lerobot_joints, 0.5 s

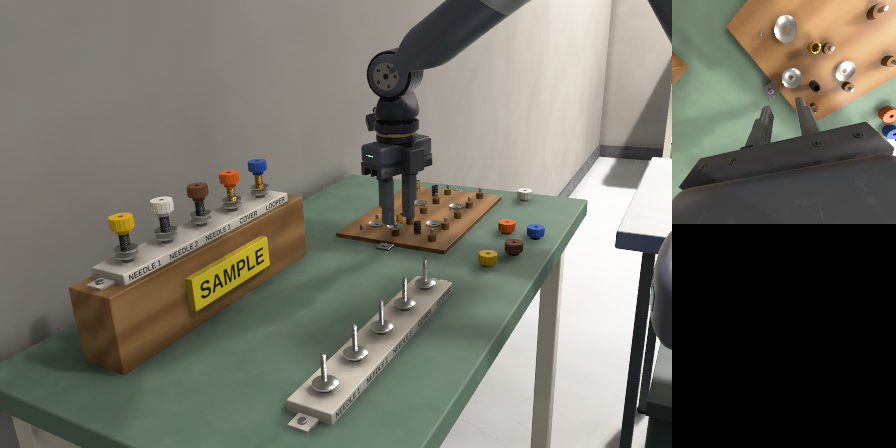R joints -5 47 79 0 54 25, 557 41 59, 0 0 -100, -35 -94 0, 35. Torso joints 529. Base. Camera 123 930 410, 50 -80 -35, -86 -51 -5
{"j1.pos": -4.6, "j2.pos": 46.8, "j3.pos": 79.4, "j4.pos": 0.3, "j5.pos": 53.9, "j6.pos": 24.9, "grip.pos": 31, "t1.pos": 529.2, "forward.pos": 0.0, "left.pos": 0.0, "turn_left.pos": 0.0}

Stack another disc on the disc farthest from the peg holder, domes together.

{"j1.pos": -1.5, "j2.pos": 50.1, "j3.pos": 75.2, "j4.pos": -0.1, "j5.pos": 54.5, "j6.pos": 21.0, "grip.pos": 31, "t1.pos": 529.2, "forward.pos": -0.1, "left.pos": 0.0, "turn_left.pos": 0.0}
